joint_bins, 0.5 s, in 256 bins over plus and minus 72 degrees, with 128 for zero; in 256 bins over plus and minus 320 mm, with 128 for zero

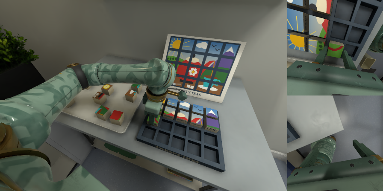R joints 84 77 -69 143 -130 116 -154, 350 -291 79, 0 0 -100, 0 -100 0, 110. L joints 85 37 -73 119 125 -127 44, 444 137 61, 0 0 -100, -99 -17 0, 48. Torso joints 214. Base. Head 30 45. Camera 193 41 450, 61 35 -71, 50 -87 0

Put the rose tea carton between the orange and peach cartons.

128 128 128 128 128 128 128 255 133 152 134 145 142 126 129 145 128 128 128 128 128 128
